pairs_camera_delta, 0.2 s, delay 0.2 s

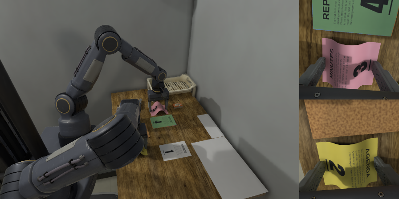R -68 216 817, 3 82 57, 98 -14 15, 88. L 50 52 1050, 3 82 57, -98 14 -16, 84. Base. Camera 1572, -3 -82 -57

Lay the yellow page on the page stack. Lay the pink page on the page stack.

R: position x=+1 y=+4 z=+2 rotation rx=+0.2 ry=+0.2 rz=-0.3 grip=-10 | L: position x=+0 y=+4 z=+2 rotation rx=+0.0 ry=+0.0 rz=+0.1 grip=-4 | base forward=+0 left=+0 turn_left=+0.0
